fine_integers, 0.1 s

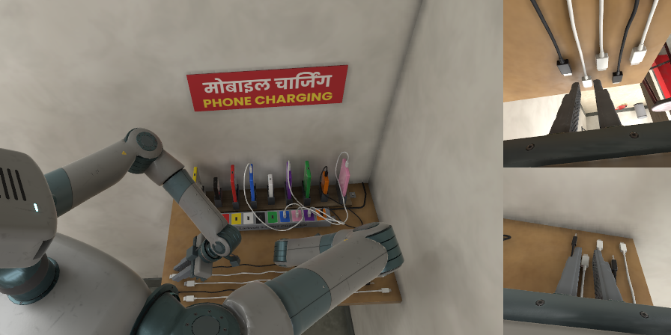R 568 -447 875, 37 -83 -42, -91 -41 1, 19. L 337 81 876, -27 61 -74, -91 -40 0, 23. Base. Camera -13 -384 1962, 59 29 -76, 38 -92 -6
56805,-44699,87513,18876,-12103,12024,1930,33679,8054,87585,-21905,14290,8486,2281,0,0,0

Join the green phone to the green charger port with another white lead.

56903,-44782,86570,18926,-12083,12039,1930,33606,8329,86617,-21854,14310,8474,2281,4,4,0
